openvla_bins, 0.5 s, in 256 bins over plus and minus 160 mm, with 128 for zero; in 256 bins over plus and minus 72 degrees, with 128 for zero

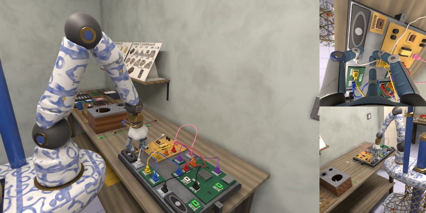R -93 201 877, 5 82 57, 92 -25 29, 16, tips 0 -32 147, 7 4 146, -7 4 146. Base. Camera 588, 2 -94 -33

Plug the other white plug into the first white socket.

138 107 158 174 135 124 25 128 128 128 128 128 128 128 128 128 128 128 128
